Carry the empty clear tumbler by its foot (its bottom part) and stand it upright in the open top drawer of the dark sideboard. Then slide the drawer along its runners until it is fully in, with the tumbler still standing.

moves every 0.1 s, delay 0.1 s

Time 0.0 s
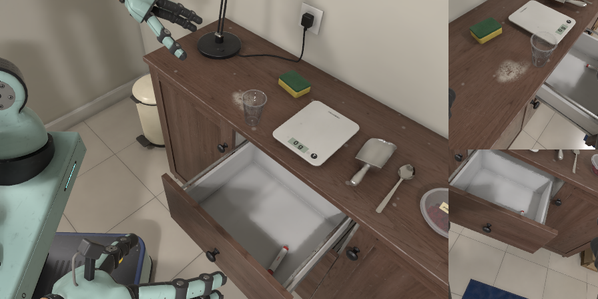C550 R475631299555559559582475448152t500408677i515590678m485590678e369532252 L472627455580558484488490401152t500592677i515409678m485409678e357531431

hold
R500500497 L502501499t500496500i500504500m500504500
R500500492 L505503496500498500500t500493500i500508500m500508500
R500500484 L512507491500496501500t500490500i500510500m500510500
R499500475 L518510486500495502500t500489500i500510500m500510500
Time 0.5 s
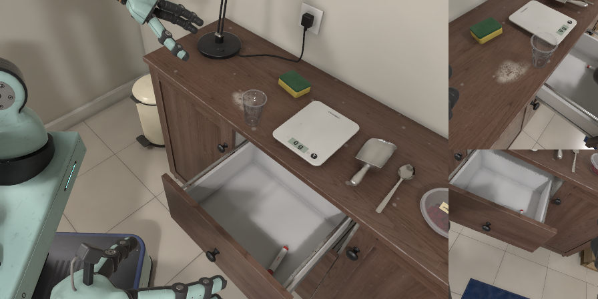C550 R475631296555559559582475448152t500408677i515590678m485590678e369532252 L474629454580559486491490401145t500585677i515417678m485417678e358531432

R499500470 L523514483501494504500t500491500i500510500m500510500
R500500468 L525515481502493506500t500493500i500511500m500511500
R500500468 L526515480502493507500t500494500i500511500m500511500
R500500468 L527515480502494508500t500494500i500511500m500511500
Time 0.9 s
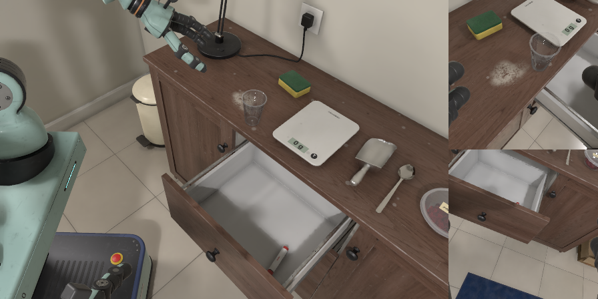C550 R475631283555559559582475448152t500408677i515590678m485590678e369533251 L485635446576565495500491400122t500575677i515430678m485430678e367532435

R500500474 L527515481502494509500t500493500i500511500m500511500
R500500482 L526514481502494511500t500493500i500504500m500504500
R500500490 L526514481502494512500t500492500i500504500m500504500
L527514481502495513500t500492500i500504500m500504500
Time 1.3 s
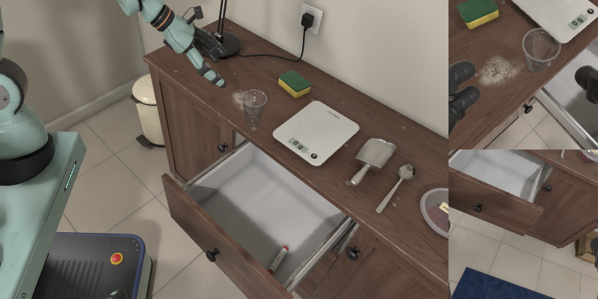C550 R475631274555559559582475448152t500408677i515590678m485590678e369533250 L496642438565576502510495401105t500566677i515439678m485439678e381534438

L527514481502494513500t500501500i500503500m500503500
L526514482502494513500t500490500i500511500m500511500
L521511485501495511500t500501500i500501500m500501500
L515508490500496508500t500497500
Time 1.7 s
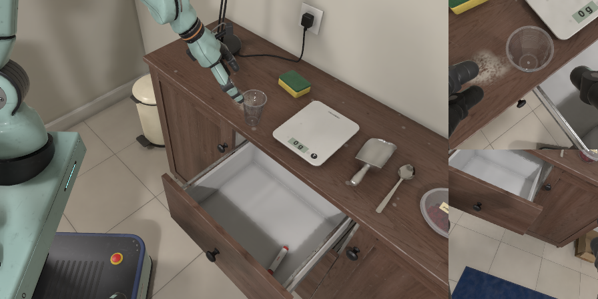C550 R475631274555559559582475448152t500408677i515590678m485590678e370533250 L506648431550586509518499402090t500559677i515446678m485446678e398539440

L508504495500498504500t500500499
hold
hold
hold
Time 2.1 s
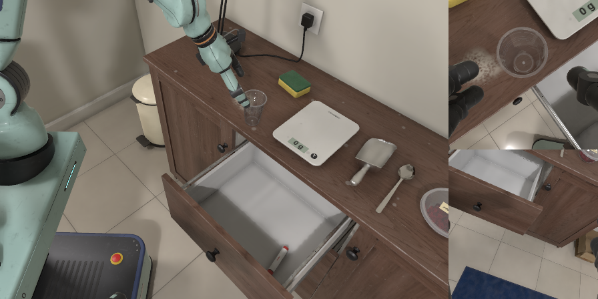C550 R475631274555559559582475448152t500408677i515590678m485590678e370533250 L508649430546588509520500402094t500559676i515443678m485443678e402540439

L500500500
L500501500
L502506500
L505513501t500498500i500501500m500501500
L509525502t500494500i500505500m500505500
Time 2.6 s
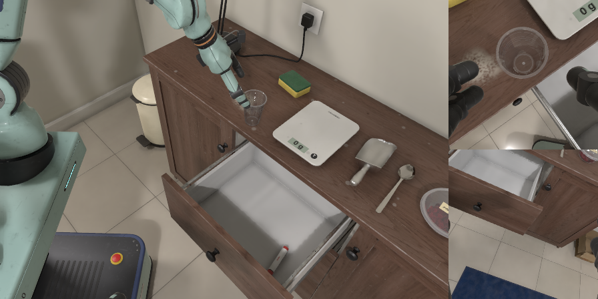C550 R475631274555559559582475448152t500408677i515590678m485590678e370533250 L509652430546588509520500402093t500559676i515443678m485443678e404541440

L513535503t500491500i500508500m500508500
L515542503t500489500i500511500m500511500
L516542503t500488500i500512500m500512500
L513536503t500490500i500511500m500511500e528519501
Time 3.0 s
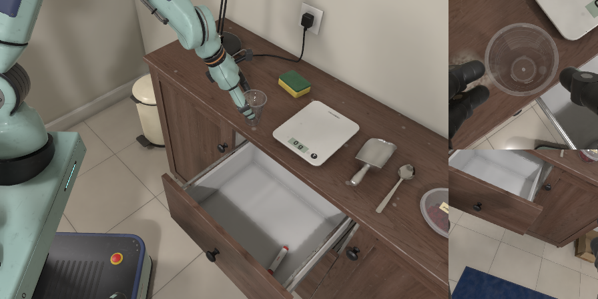C550 R475631274555559559582475448152t500408677i515590678m485590678e370533250 L515668431546588509520500402071t500547676i515453678m485453678e417549440

L510528502t500493499i500506499m500506499e522516501
L507519502t500500501i500501500m500501500
L505513501t500499500i500502500m500502500
L502506501t500491499i500507499m500507499
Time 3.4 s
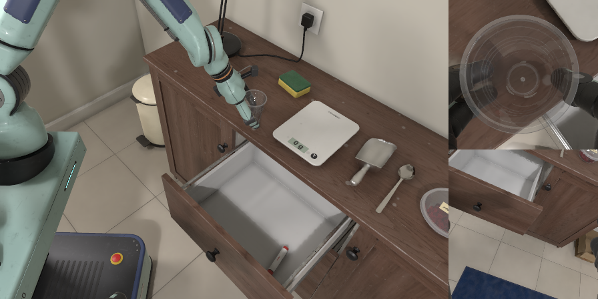C550 R475631274555559559582475448152t500408677i515590678m485590678e370533250 L518677432546588509520500402061t500543677i515459678m485459678e424554440

Lt500499500i500501500m500501500
L500500500t500496500i500504500m500504500
Lt500504501i500498501m500498501
hold
Lt500497500i500502500m500503500
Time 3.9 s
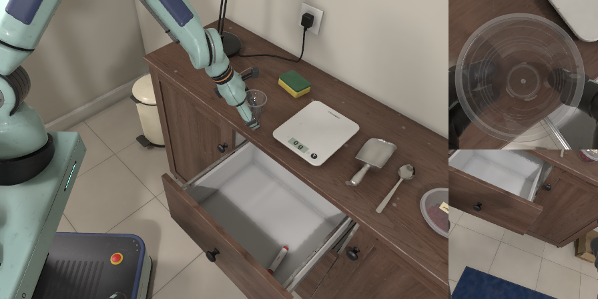C550 R475631274555559559582475448152t500408677i515590678m485590678e370533250 L518678432547588509520500402055t500540677i515462678m485462678e424554440

Lt500495500i500505500m500505500
hold
Lt500495500i500505500m500505500
Lt500495500i500505500m500505500
Lt500499500i500501500m500505500
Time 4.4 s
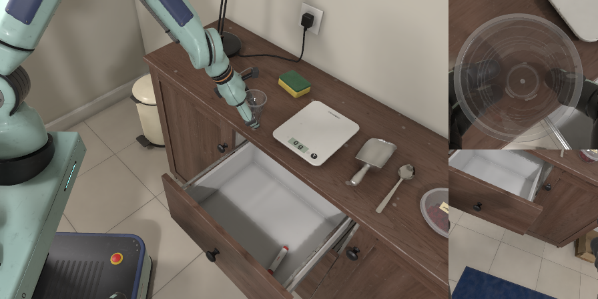C550 R475631274555559559582475448152t500408677i515590678m485590678e370533250 L518678432547588509520500402045t500534677i515466678m485467678e424554440

Lt500501500m500501500
Lt500496499i500503499m500502499
Lt500493498i500504499m500502499
hold
L500497499t500495499i500504499m500503499
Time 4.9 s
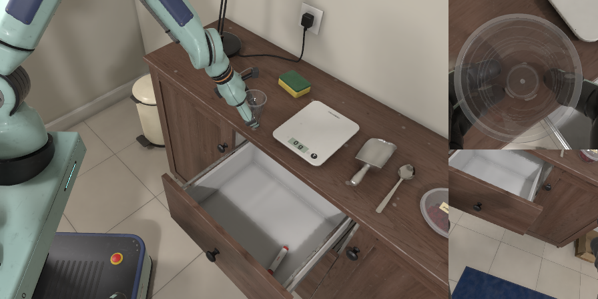C550 R475631274555559559582475448152t500408677i515590678m485590678e370533250 L518678432547588509520500402042t500533676i515467678m485468678e424554440

L500491498
L500482493500499500500
L501473486
L501472474500499500500
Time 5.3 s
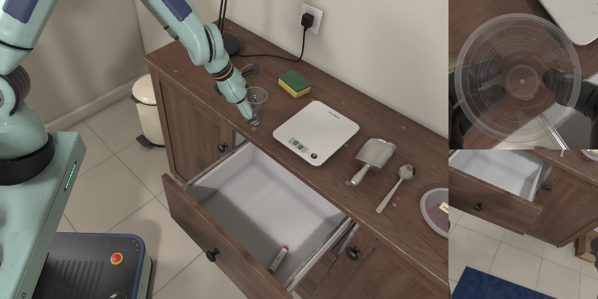C550 R475631274555559559582475448152t500408677i515590678m485590678e370533250 L518671429547588510521500402042t500532676i515468678m485469678e421551439

L502480461500498500500
L502490452500496501500
L503496448500496501500
L502500447500496500500
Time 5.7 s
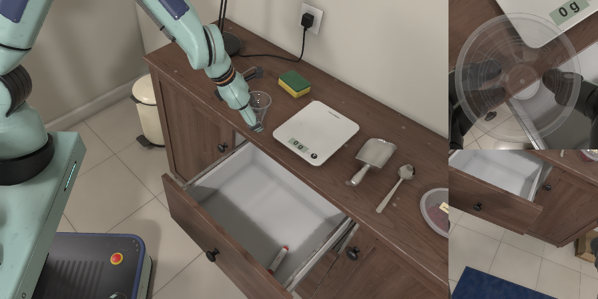C550 R475631274555560559582475448152t500408677i515590678m485590678e370533250 L519665410546588512525500403041t500532676i515468678m485469678e423549430

L502503448501496500500
L502508451501496500500
L502514455500497500500
L501517466
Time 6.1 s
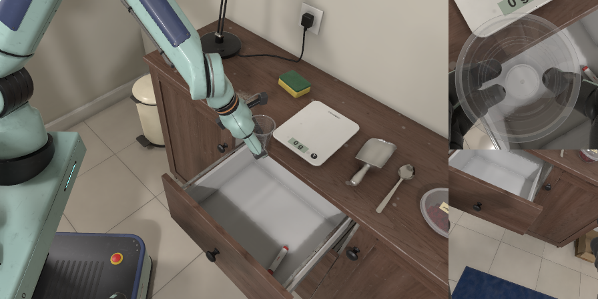C550 R475631274555560559582475448152t500408677i515590678m485590678e370533250 L519669390545588515530500405041t500532676i515468678m485469678e431551417

L501515480
L500510491
L500504496
hold
